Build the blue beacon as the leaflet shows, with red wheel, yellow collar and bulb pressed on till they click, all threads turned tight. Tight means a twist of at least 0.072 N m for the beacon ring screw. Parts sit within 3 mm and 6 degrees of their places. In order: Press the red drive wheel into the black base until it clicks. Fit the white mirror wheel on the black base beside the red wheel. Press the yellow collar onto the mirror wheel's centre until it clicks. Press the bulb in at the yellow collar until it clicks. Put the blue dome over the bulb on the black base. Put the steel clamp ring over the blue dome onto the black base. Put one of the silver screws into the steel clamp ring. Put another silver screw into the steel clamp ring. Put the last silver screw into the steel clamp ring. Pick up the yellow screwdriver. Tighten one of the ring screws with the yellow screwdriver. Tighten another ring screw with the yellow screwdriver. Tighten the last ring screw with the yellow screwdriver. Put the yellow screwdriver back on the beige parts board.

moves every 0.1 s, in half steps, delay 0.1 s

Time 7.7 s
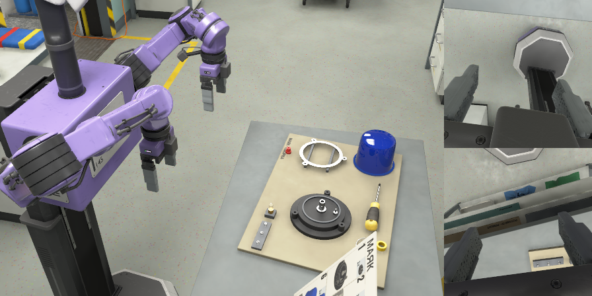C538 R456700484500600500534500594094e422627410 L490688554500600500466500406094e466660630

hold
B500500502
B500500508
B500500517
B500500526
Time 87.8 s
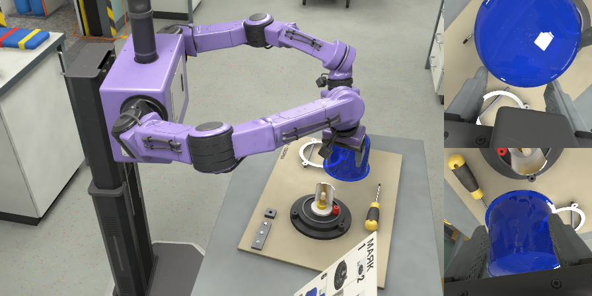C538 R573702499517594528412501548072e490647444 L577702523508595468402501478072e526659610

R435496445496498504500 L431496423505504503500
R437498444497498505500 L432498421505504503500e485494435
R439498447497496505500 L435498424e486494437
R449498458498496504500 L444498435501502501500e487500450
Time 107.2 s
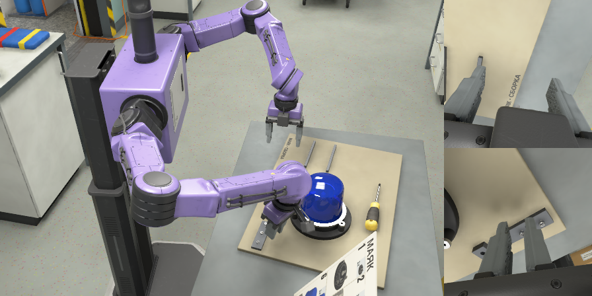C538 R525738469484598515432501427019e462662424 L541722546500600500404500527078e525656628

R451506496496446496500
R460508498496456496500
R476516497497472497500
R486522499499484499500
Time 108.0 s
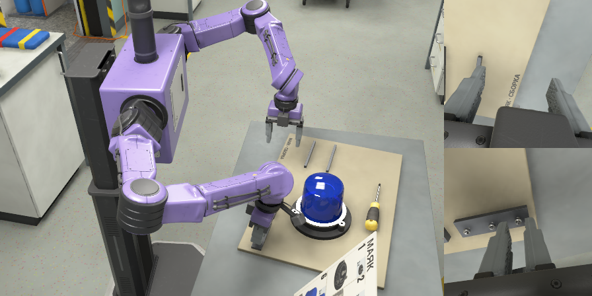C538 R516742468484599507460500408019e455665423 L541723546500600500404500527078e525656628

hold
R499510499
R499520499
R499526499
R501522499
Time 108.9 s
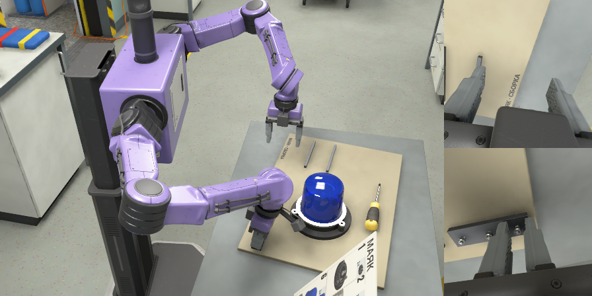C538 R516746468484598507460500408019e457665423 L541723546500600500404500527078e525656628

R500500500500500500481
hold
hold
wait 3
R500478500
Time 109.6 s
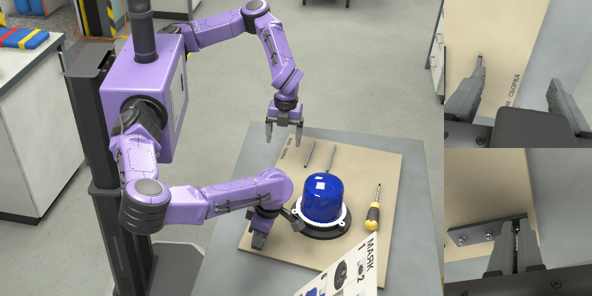C538 R516746468484598507460500408008e457665423 L541723546500600500404500527078e525656628

R500454500
R500420500
R499394501
R500374503
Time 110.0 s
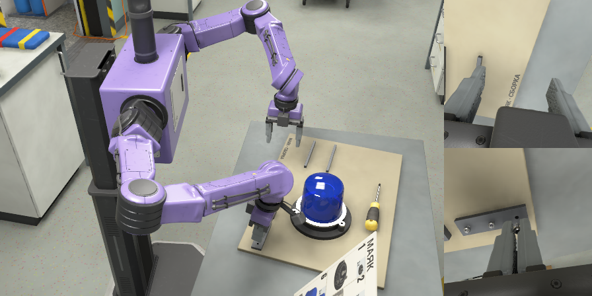C538 R516738467485599507460500408008e455665422 L541723546500600500404500527078e525656628

R504364504500496500500
R516370515500486503500
R531386526500472503500
R545420538500460503500
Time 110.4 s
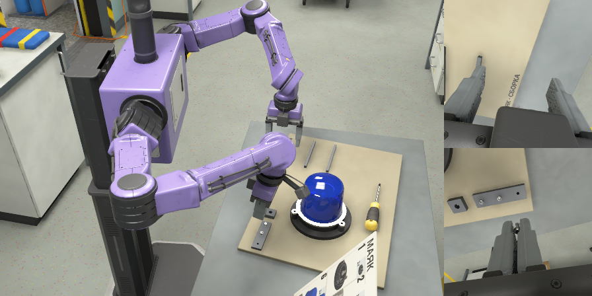C538 R517718468484599506464500407008e453661423 L541722546500600500404500527078e525656628

R558454547500450500500
R569482556500442500500
R580494562501432499500
R588500569501424499500e610460568
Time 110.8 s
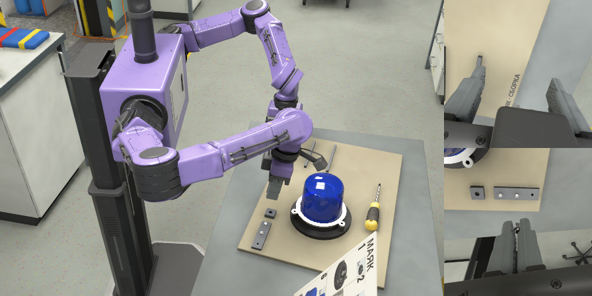C538 R527710476482598501490499400008e464650428 L541723546500600500404500527078e525656628

R594502575501420499500
R598502579501418499500
R599502581501416499500
R600502579501416499500
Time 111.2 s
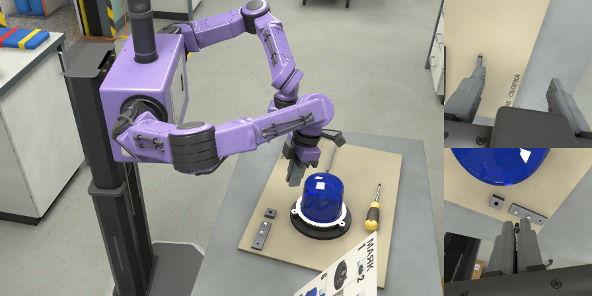C538 R541710487483598494533500406008e482643440 L541723546500600500404500527078e525656628

R598502576501418499500
R594500572501422499500
R588502569500426497500
R579508561500434497500
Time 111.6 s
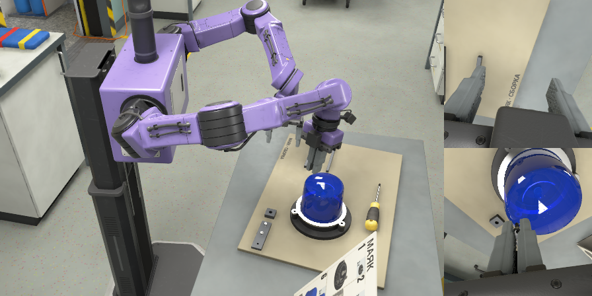C538 R557710499487598488571501429008e496641455 L541723546500600500404500527078e525656628

R569522553500442497500
R554556540501454499500
R542590529501466499500
R526610517
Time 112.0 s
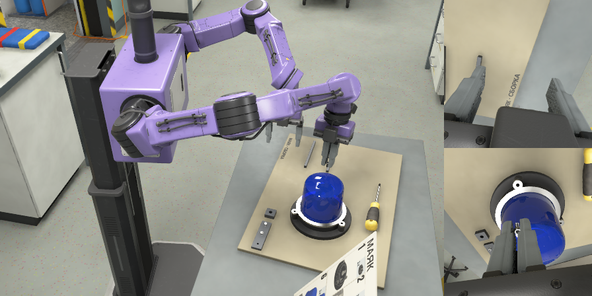C538 R567714508491598484589501454008e504643468 L541722546500600500404500527078e525656628

R514612506500490497500
R506590500
R500564500
R499536499
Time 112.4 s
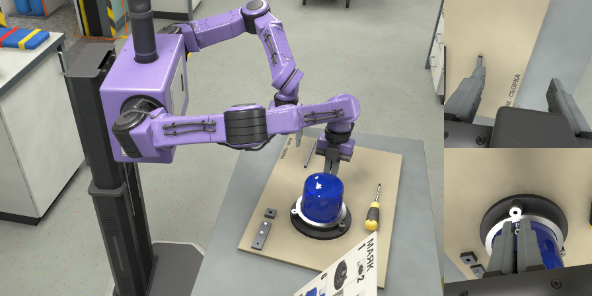C538 R570731509493598484592500460008e508652470 L541723546500600500404500527078e525656628

R499518499500500500500
hold
hold
R500500500
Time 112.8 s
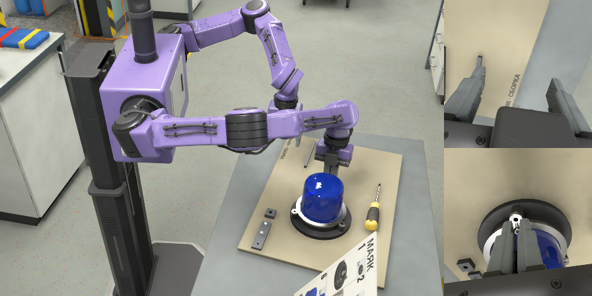C538 R570734509493599484592500460008e509654470 L541723546500600500404500527078e525656628

hold
R499502501
R497508500
R496514498
R496514498
R497512500
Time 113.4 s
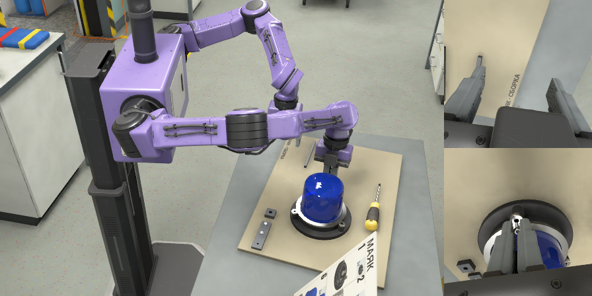C538 R569735509493598484592500460008e509655470 L541723546500600500404500527078e525656628

R500510500
R500510500
hold
hold
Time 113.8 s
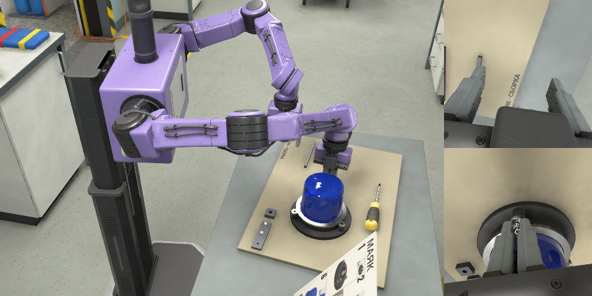C538 R569737509493598484592500460008e509656470 L541723546500600500404500527078e525656628

hold
hold
R501500501
R503502500
R503506500
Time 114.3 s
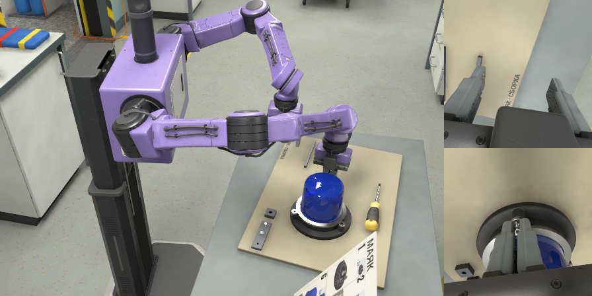C538 R569738509493598484592500460008e509656470 L541723546500600500404500527078e525656628

R501508499
R500508500
R500504500
hold
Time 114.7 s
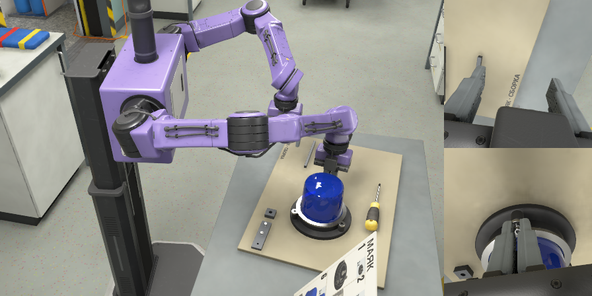C538 R569739509493598484592500460008e510657470 L541723546500600500404500527078e525656628

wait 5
R500496503
hold
hold
R500496503500500500510
hold
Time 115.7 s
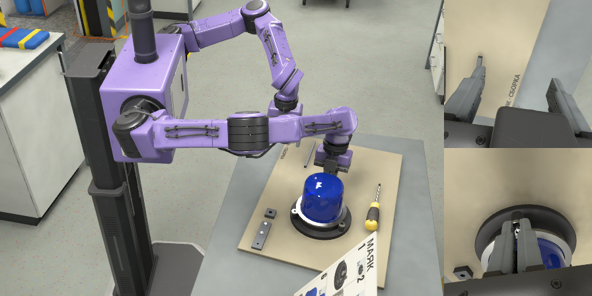C538 R569739509493598484592500460008e510657470 L541723546500600500404500527078e525656628

R500498500
hold
hold
hold
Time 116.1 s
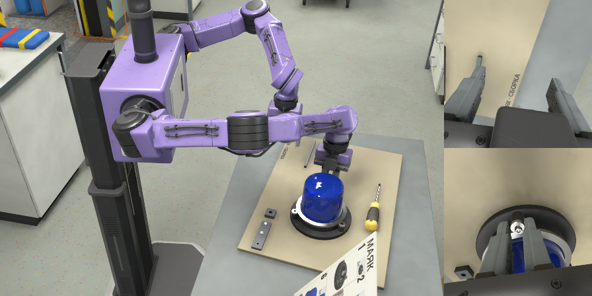C538 R569738509493598484592500460018e510657471 L541723546500600500404500527078e525656628

hold
R499500501
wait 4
R500478500
R501454501
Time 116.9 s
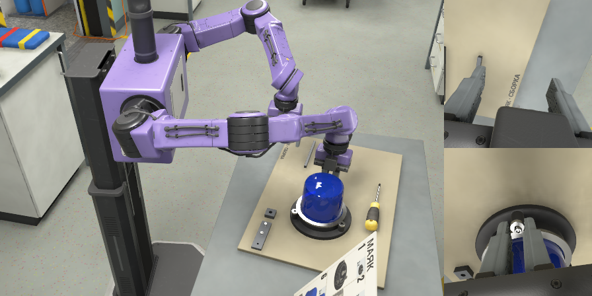C538 R569739509493598484592500460018e510657471 L541723546500600500404500527078e525656628

R500420503
R497394503500498500500
R482376492500494500500
R464376478500488500500
